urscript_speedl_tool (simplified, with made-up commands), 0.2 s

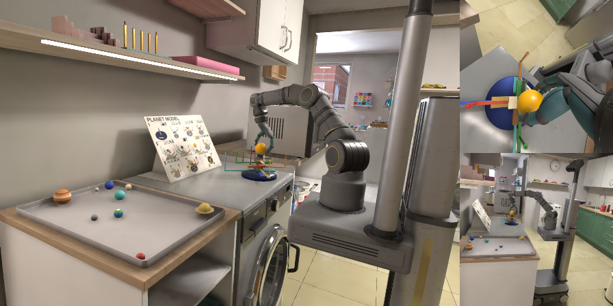R 161 204 1283, -31 93 20, 79 37 -49, 52, tips 13 7 105, 18 71 105, 3 71 105. Base. Camera 348, 1 18 98, 100 -5 0

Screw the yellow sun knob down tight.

speedl(in_tool([0.007, -0.003, 0.003, -0.02, -0.56, -1.40]), a=5)
rq_move(66)
set_thumb([0.000, -0.018, 0.000])
set_index([0.000, 0.013, 0.000])
set_middle([0.000, 0.006, 0.000])
set_base([0.000, 0.000, 0.00])
